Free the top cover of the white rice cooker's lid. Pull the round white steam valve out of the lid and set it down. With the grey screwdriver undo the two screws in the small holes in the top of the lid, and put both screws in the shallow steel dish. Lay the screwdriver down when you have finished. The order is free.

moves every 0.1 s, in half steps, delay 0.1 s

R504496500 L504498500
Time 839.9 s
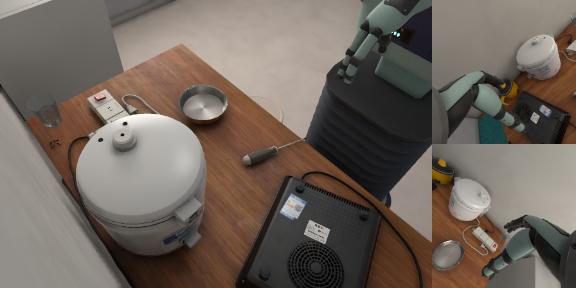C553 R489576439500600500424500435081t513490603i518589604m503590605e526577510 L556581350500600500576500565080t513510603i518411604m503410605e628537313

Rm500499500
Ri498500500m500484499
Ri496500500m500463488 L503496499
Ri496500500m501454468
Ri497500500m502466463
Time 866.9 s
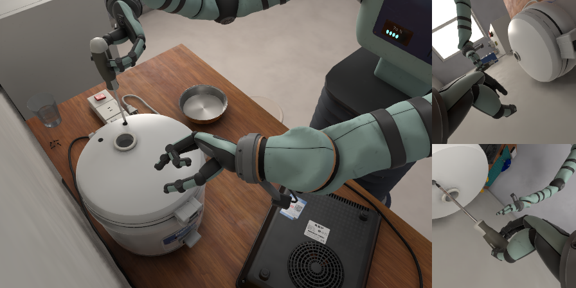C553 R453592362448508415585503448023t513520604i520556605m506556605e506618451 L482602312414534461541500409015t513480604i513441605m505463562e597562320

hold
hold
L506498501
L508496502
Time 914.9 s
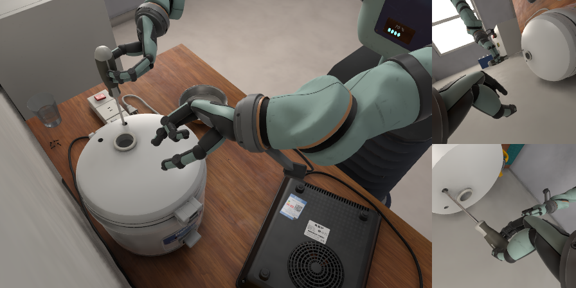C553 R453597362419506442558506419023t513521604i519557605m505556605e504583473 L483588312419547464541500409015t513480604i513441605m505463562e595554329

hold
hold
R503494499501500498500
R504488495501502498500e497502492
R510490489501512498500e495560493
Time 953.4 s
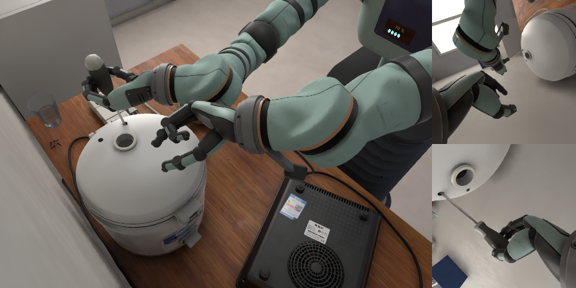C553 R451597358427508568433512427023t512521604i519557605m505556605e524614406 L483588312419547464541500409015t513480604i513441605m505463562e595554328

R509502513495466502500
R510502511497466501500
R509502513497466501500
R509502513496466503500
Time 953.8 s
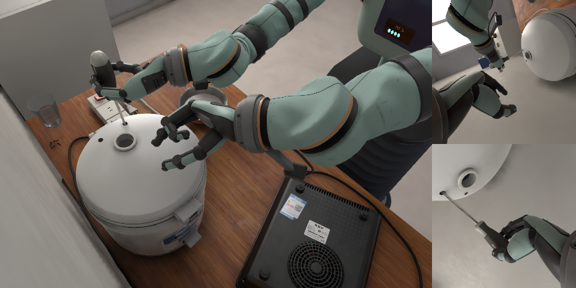C553 R452597359412509546454509412023t512521604i519557605m505556605e520624418 L483588312419547464541500409015t513480604i513441605m505463562e595554329

R509502513496466503500
R506502514496464503500
R504502511497464501500
R503502508500464500500
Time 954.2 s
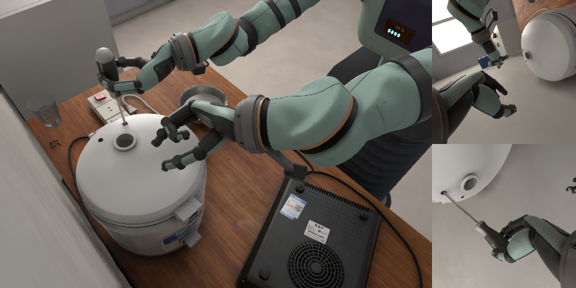C553 R454597361403508522479505402023t512521604i519557605m505556605e516629431 L483588312419547464541500409015t513480604i513441605m505463562e595554329

R501502507501464498500
R499502506501464498500
R499502506500464500500
R501500507500464500500
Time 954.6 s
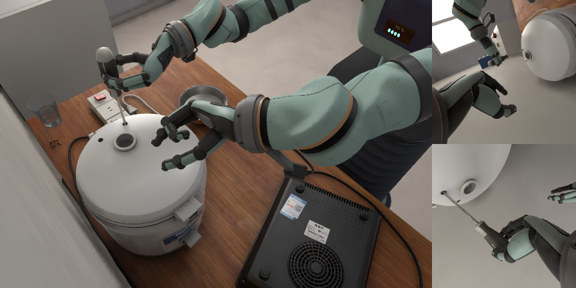C553 R454597361400508495505505400023t512521604i519557605m505556605e512628444 L483588312419547464541500409015t513480604i513441605m505463562e595554329

R501500507500464500500
R499502506501464498500
R499502506501464498500
R499500506500464500500
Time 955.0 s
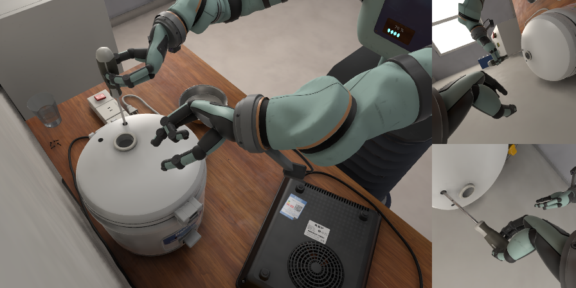C553 R454597362405508470531505405023t512521604i519557605m505556605e508622458 L483588312419547464541500409015t513480604i513441605m505463562e595554329

R499502506500462500500
R499502506501466498500
R497500505501482498500
hold
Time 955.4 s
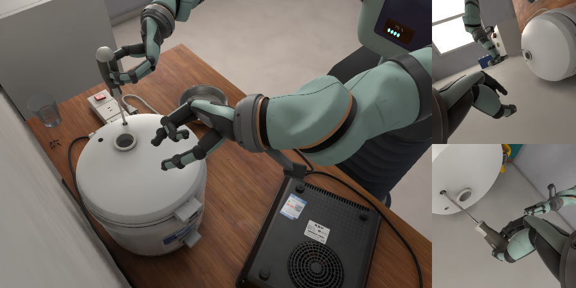C553 R454597362415508448553505415023t512521604i519557605m505556605e505609469 L483588312419547464541500409015t513480604i513441605m505463562e595554329

hold
hold
R504500500
hold
Re501508494
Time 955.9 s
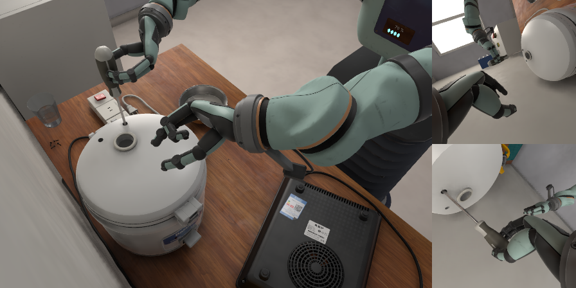C553 R454597362416508447553505416023t513521604i519557605m505556605e504607470 L483588312419547464541500409015t513480604i513441605m505463562e595554329

Re504526487
Re508542479
Re509550473
R504498500e508540475
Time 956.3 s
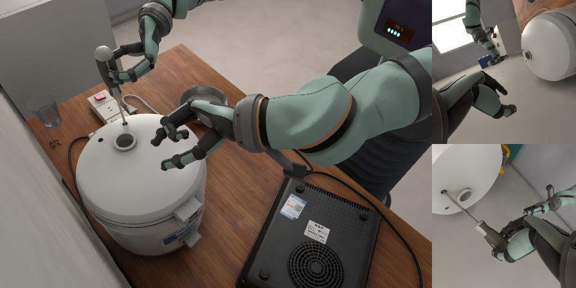C553 R454597362416508447554505416023t513521604i519557605m505556605e505612468 L483588312419547464541500409015t513480604i513441605m505463562e595554329

R503492499e503516484
R503490495502508501500e501508480
R504492491503530499500e505524458
R503492484505554498500e514546420
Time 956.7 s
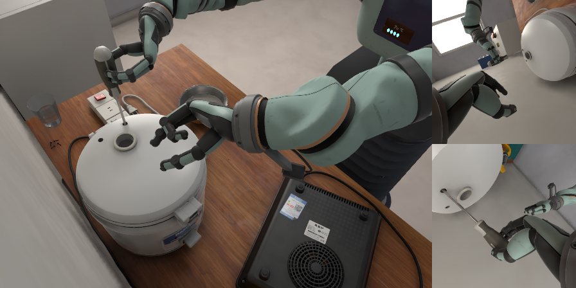C553 R453596362413509452549506413023t514521604i520557605m505556605e507617464 L483588312419547464541500409015t513480604i513441605m505463562e595554329

R499492479507574499500e524550376
R497492479505588498500
R497494479504592500500
R495496478505592503500
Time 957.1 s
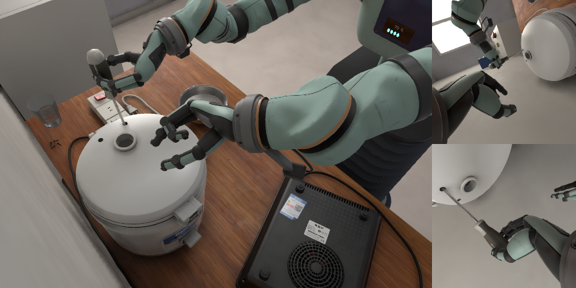C553 R451596360401512507494510401023t514520604i520557605m505556605e511626441 L483588312419547464541500409015t513480604i513441605m505463562e595554328

R494496480507590503500
R496496480507584503500
R497494483507570503500
R499494488507552503500
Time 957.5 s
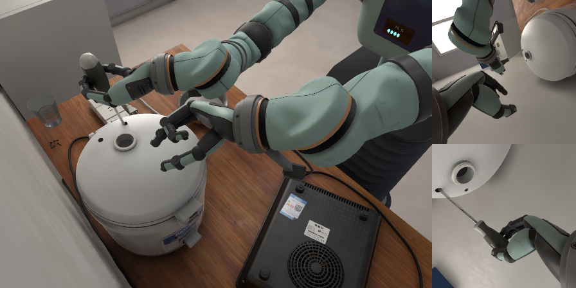C553 R449596357425509566435514425023t513520604i520557605m505556605e522617410 L483588312419547464541500409015t513480604i513441605m505463562e595554329

R500496496504528502500
hold
R503502504
R503506504
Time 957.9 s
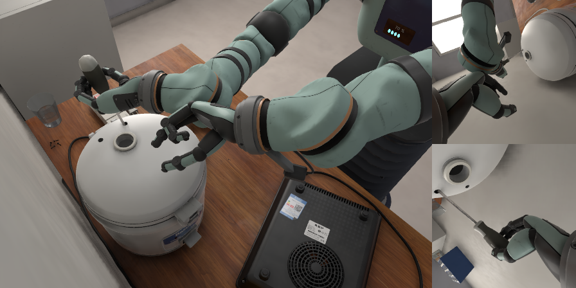C553 R449596356439506579423516439023t513521604i520557605m505556605e527603399 L483588312419547464541500409015t513480604i513441605m505463562e595553329

hold
hold
R503498504500500500500
R505500504
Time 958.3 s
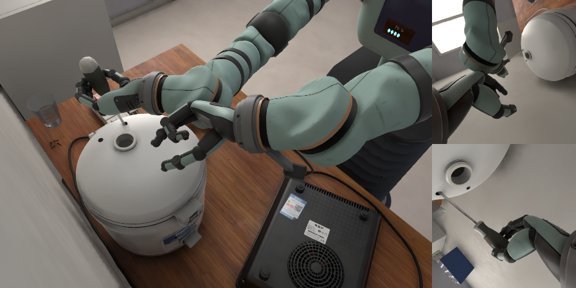C553 R449597356439506579423516438023t513521604i520557605m505556605e527604399 L483588312419547464541500409015t513480604i513441605m505463562e595554329

R505500507497500501500
R508500511496490503500
R512500512495476502500
R512502512495468502500
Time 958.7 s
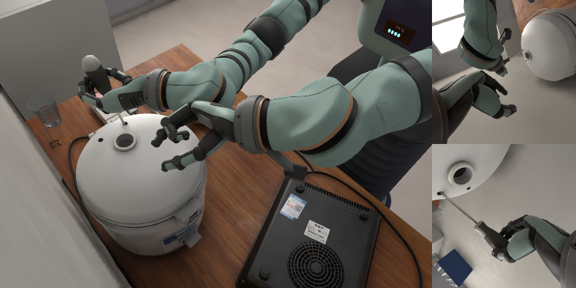C553 R450597357434507575426514434023t512521604i519557605m505556605e526608401 L483588312419547464541500409015t513480604i513441605m505463562e595554329

R511502514495466502500
R511502514495466502500
R509502513496466503500
R507502512496466503500
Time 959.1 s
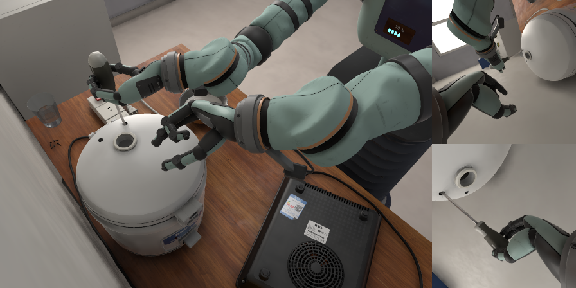C553 R452597359417509555446509416023t512521604i519557605m505556605e522622413 L483588312419547464541500409015t513480604i513441605m505463562e595554329

R509502513496466503500
R508502515496466503500
R506502514497466501500
R506502512497466501500
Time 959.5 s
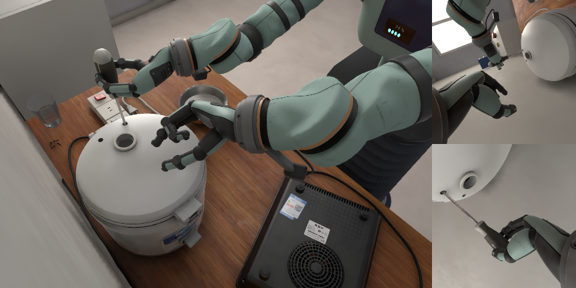C553 R453597361405508531469506405023t512521604i519557605m505556605e519629425 L483588312419547464541500409015t513480604i513441605m505463562e595554329

R505502509500464500500
R501502507500464500500
R501502507500464500500
R501502507501464498500
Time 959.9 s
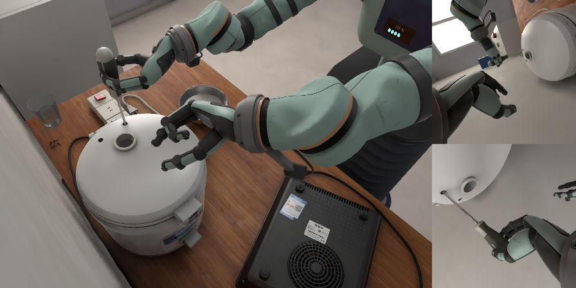C553 R454597361400508506495505400023t512521604i519557605m505556605e515630438 L483588312419547464541500409015t513480604i513441605m505463562e595554329

R499502506501464498500
R499502506500464500500
R499502506500464500500
R499502506501464498500
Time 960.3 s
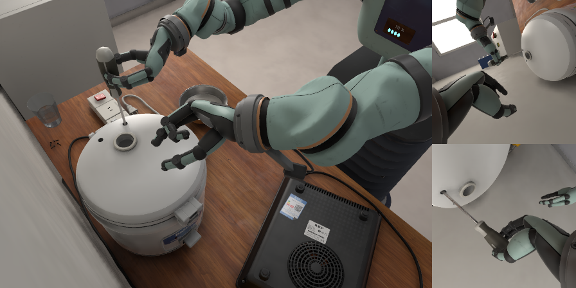C553 R454597362403508479521505402023t512521604i519557605m505556605e510627452 L483588312419547464541500409015t513480604i513441605m505463562e595554329

R499502506501464498500
R499502506500462500500
R499502506500462500500
R497500507501474498500
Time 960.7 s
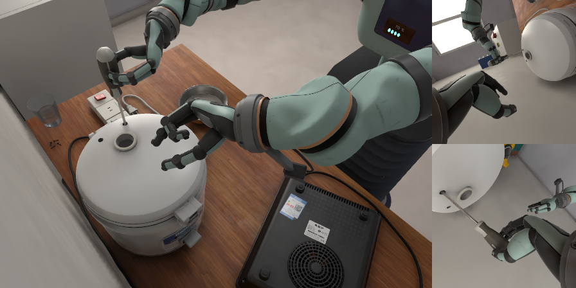C553 R454597362412508454547505412023t512521604i519557605m505556605e506617465 L483588312419547464541500409015t513480604i513441605m505463562e595554329

hold
hold
R505502498502498501500
hold
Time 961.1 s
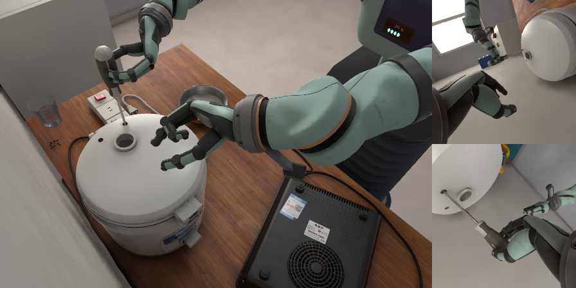C553 R454597362416508447553505416023t512521604i519557605m505556605e505609469 L483588312419547464541500409015t513480604i513441605m505463562e595554329

hold
R502502501
Re503518490
R503500499e506538478
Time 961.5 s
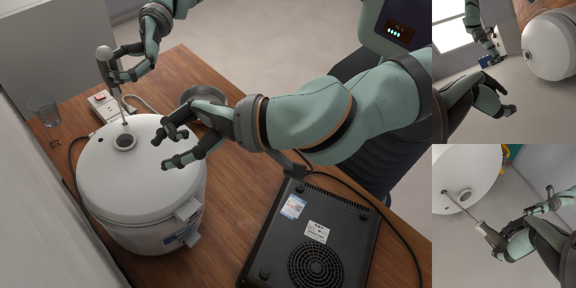C553 R454597363416508447554505416023t513521604i519557605m505556605e505609470 L483588312419547464541500409015t513480604i513441605m505463562e595554329

Re509548471
Re513548469
R503496499
R503490499500502500500
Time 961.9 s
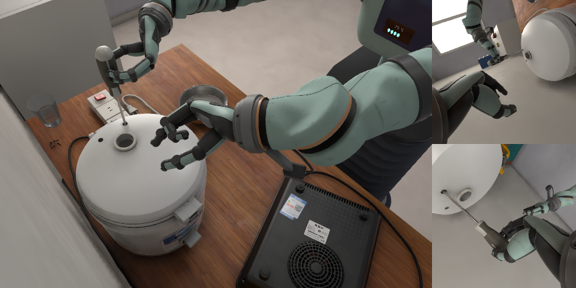C553 R454597362416508447554505416023t513521604i519557605m505556605e507618465 L483588312419547464541500409015t513480604i513441605m505463562e595554329

R503490493503520499500e501516470
R504494487505542498500e511536436
R501494480505564498500e521548397
R497492479505582498500
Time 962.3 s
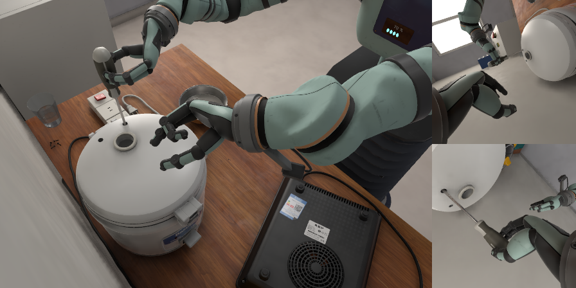C553 R453596361406511466535507406023t514520604i520557605m505556605e508622458 L483588312419547464541500409015t513480604i513441605m505463562e595554328

R495492478505592498500
R495494478506592501500
R494496480507592503500
R494496480507590503500
